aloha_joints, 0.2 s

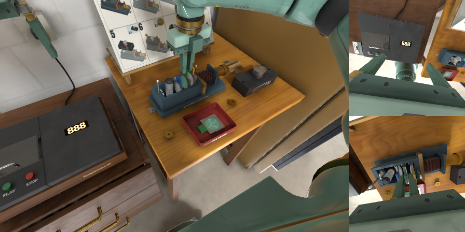R joints 109 48 -93 97 130 -110 -99, 539 -256 128, 0 0 -100, 6 -100 0, 12. L joints 120 23 -86 78 151 -130 105, 557 115 265, 0 0 -100, 0 -100 0, 110. Torso joints 231. Base. Camera 179 -32 454, 52 -26 -81, -45 -89 0
[2.101, 0.395, -1.506, 1.367, 2.636, -2.267, 1.830, 1.00, 1.900, 0.844, -1.627, 1.701, 2.266, -1.924, -1.722, 0.11, 0.231, 0.000, 0.000, 0.000]

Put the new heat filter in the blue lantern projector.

[2.103, 0.392, -1.507, 1.369, 2.636, -2.267, 1.833, 1.00, 1.965, 0.871, -1.640, 1.702, 2.329, -1.980, -1.659, 0.47, 0.231, 0.000, 0.000, 0.000]
